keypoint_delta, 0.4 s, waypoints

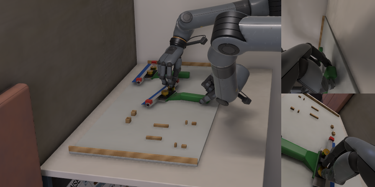R 87 595 1645, -4 100 -5, -65 -7 -76, 5, tips 17 36 123, 24 57 125, 6 58 124, -13 41 67. L 198 625 1553, -62 72 32, -28 18 -94, 10, tips 14 -28 123, 25 -64 125, 6 -45 63, -14 -43 56. Camera 650, -2 36 93, 100 5 0

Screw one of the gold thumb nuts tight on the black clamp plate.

R501521500502500501494500510t500500500i500500499m500499499r500500500 L500505501503498506497503487t507472490i498529487m500500500r500500500
